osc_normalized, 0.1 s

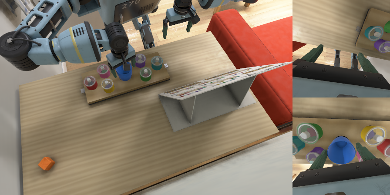R 345 -214 77, -1 0 -100, 11 -99 0, 90. L 319 79 141, -1 0 -100, -16 -99 0, 110. Base. Camera 784 -329 732, -37 19 -91, 48 88 -1

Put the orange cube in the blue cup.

[0.003, -0.009, 0.072, 0.000, 0.000, 0.000, -0.64, 0.000, 0.000, 0.000, 0.000, 0.000, 0.000, -0.99, 0.000, 0.000, 0.000]
